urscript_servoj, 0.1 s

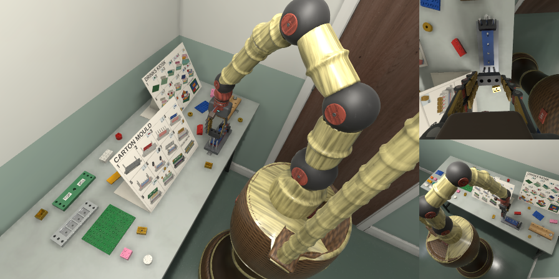R joints 23 4 47 99 0 29 58, 458 -176 147, 0 0 -100, -99 -16 0, 57. Torso joints 303. Base. Camera 99 542 993, 31 -58 -75, -81 -58 11
servoj([0.3935, 0.0750, 0.8197, 1.7275, 0.0059, 0.5144, 1.0093])
rq_move(144)
set_torso([0.303])
set_base([0.000, 0.000, 0.0000])

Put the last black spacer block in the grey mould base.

servoj([0.3948, 0.0808, 0.8230, 1.7252, 0.0067, 0.5085, 1.0076])
rq_move(163)
set_base([0.000, 0.000, 0.0001])
